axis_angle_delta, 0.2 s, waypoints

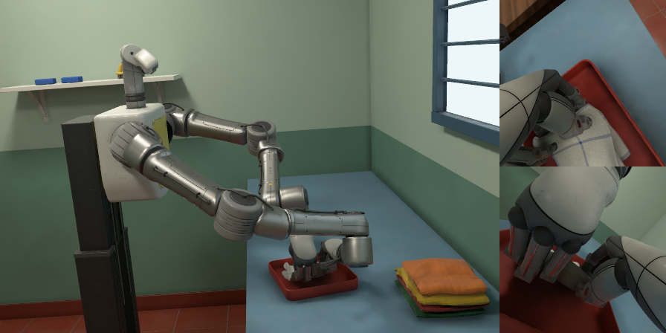R 619 -194 835, -11 46 -88, -18 86 47, 2, tips 18 44 133, 24 62 135, 6 62 134, -11 58 131. L 532 -214 836, -5 44 -90, -25 86 44, 1, tips 18 -45 133, 24 -62 135, 6 -62 134, -12 -59 131. Base. Camera 435 -1576 1482, -2 98 -22, 100 0 -7

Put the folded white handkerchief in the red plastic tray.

right position: 0.2 -0.4 -0.3; gripper: 0.0; thumb: 0.0 0.5 -0.2; index: 0.0 -0.4 -0.1; middle: 0.0 -0.2 -0.1; ring: 0.0 0.0 0.0
left position: 0.2 -0.4 -0.3; rotation: -0.66 -0.75 -0.02 0.6; gripper: 0.0; thumb: 0.0 -0.6 -0.2; index: -0.1 0.5 -0.1; middle: 0.0 0.1 0.0; ring: 0.0 0.0 0.0
base: 0.0 0.0 0.0
